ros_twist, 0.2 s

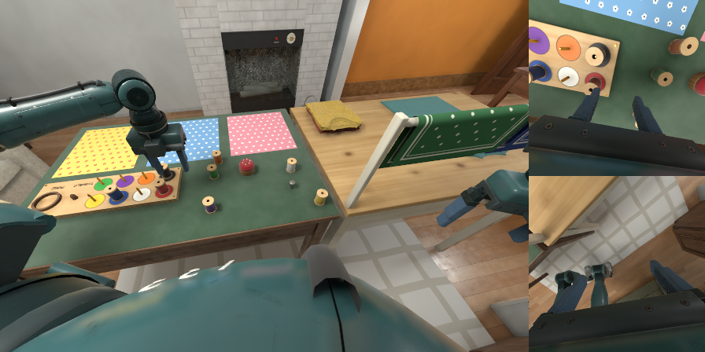R 369 -326 917, 0 0 -100, 0 -100 0, 110. L 389 352 875, -1 0 -100, 42 -91 0, 57. Base. Head 15 48. Camera 105 20 1242, 65 17 -74, 26 -97 0

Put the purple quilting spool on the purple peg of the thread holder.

right_twist: {linear: {x: 0.000, y: 0.000, z: 0.000}, angular: {x: 0.00, y: 0.00, z: 0.00}}
right_gripper: {position: 0.110}
left_twist: {linear: {x: -0.079, y: -0.198, z: -0.003}, angular: {x: 0.00, y: 0.00, z: 0.00}}
left_gripper: {position: 0.057}
cmd_vel: {linear: {x: 0.000, y: 0.000}, angular: {z: 0.00}}
head: {pan: 0.00, tilt: 0.00}
